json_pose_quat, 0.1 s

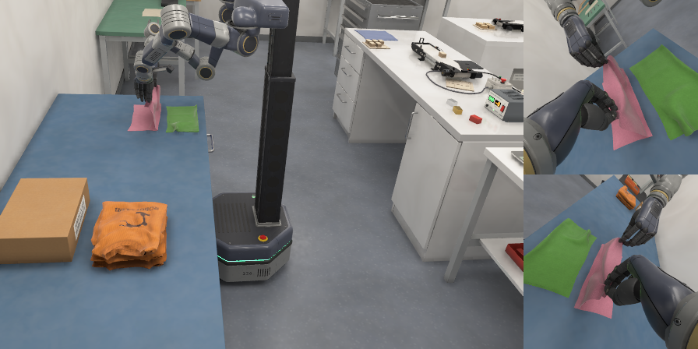R 436 -133 925, 0 3 -100, 10 99 3, 0, tips 16 45 122, 21 57 125, 5 54 124, -13 51 122, -27 53 109. L 448 56 923, 0 -3 -100, -10 99 -3, 0, tips 15 -46 122, 22 -56 126, 3 -54 124, -13 -51 122, -28 -53 109. Base. Camera 296 1975 1727, -16 -84 -52, -99 14 7
{"right": {"position": [0.436, -0.133, 0.925], "rotation": [0.002, -0.050, -0.999, -0.014], "gripper": 0.000, "thumb": [0.016, 0.045, 0.122], "index": [0.021, 0.057, 0.125], "middle": [0.005, 0.054, 0.124], "ring": [-0.013, 0.051, 0.122], "little": [-0.027, 0.053, 0.109]}, "left": {"position": [0.448, 0.056, 0.923], "rotation": [0.002, -0.052, 0.999, -0.017], "gripper": 0.000, "thumb": [0.015, -0.046, 0.122], "index": [0.022, -0.056, 0.126], "middle": [0.003, -0.054, 0.124], "ring": [-0.013, -0.051, 0.122], "little": [-0.028, -0.053, 0.109]}, "base": [0.000, 0.000, 0.000]}

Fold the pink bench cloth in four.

{"right": {"rotation": [0.002, -0.049, -0.999, -0.014], "thumb": [0.017, 0.056, 0.116], "index": [0.020, 0.045, 0.121], "middle": [0.005, 0.051, 0.122]}, "left": {"thumb": [0.018, -0.059, 0.116], "index": [0.021, -0.043, 0.121], "middle": [0.004, -0.050, 0.123], "ring": [-0.013, -0.050, 0.122], "little": [-0.027, -0.052, 0.109]}}
